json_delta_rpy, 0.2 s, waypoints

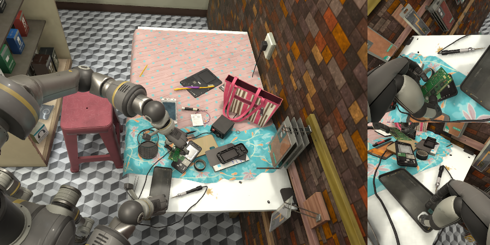R 572 184 20, -23 32 -92, 87 48 -5, 7, tips 12 27 105, 12 57 106, 5 37 62, -8 34 55, -18 33 50. L 604 361 83, 0 -1 -100, -99 16 -1, 19, tips 14 -17 91, 14 -60 92, 5 -37 54, -8 -35 48, -18 -35 44. Camera 663 -177 1022, -5 58 -81, 97 22 10

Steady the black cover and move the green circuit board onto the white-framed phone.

{"right": {"position": {"x": -15.7, "y": -2.3, "z": 22.3}, "rotation": {"roll": 1.0, "pitch": 0.0, "yaw": -6.0}, "grip": 0.06, "thumb": {"thumb_x": 0.0, "thumb_y": -0.2, "thumb_z": 0.0}, "index": {"index_x": 1.0, "index_y": -5.0, "index_z": -1.0}, "middle": {"middle_x": -0.1, "middle_y": 0.1, "middle_z": -0.6}, "ring": {"ring_x": 0.0, "ring_y": -0.1, "ring_z": -0.1}, "little": {"little_x": 0.6, "little_y": 0.1, "little_z": -0.9}}, "left": {"position": {"x": -17.9, "y": 98.2, "z": 0.0}, "rotation": {"roll": 0.0, "pitch": 0.0, "yaw": 5.0}, "grip": 0.05, "thumb": {"thumb_x": -0.2, "thumb_y": -4.1, "thumb_z": -1.1}, "index": {"index_x": 0.9, "index_y": 5.1, "index_z": -1.5}, "middle": {"middle_x": -0.4, "middle_y": 1.0, "middle_z": 1.2}, "ring": {"ring_x": -0.1, "ring_y": 1.2, "ring_z": 1.1}, "little": {"little_x": 0.5, "little_y": 0.8, "little_z": 0.6}}}
